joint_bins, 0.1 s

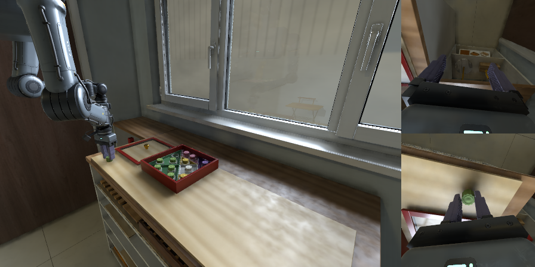R joints -3 12 -63 86 -9 -74 45, 178 21 776, 0 1 -100, -46 89 0, 31. L joints -20 -10 27 110 -11 -88 -18, 270 359 870, 0 0 -100, 0 100 0, 94. Torso joints 607. Base. Camera -25 -904 1206, 63 70 -35, 74 -67 1

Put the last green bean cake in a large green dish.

128 128 128 128 128 128 128 75 128 128 128 128 128 128 128 255 128 128 128 128
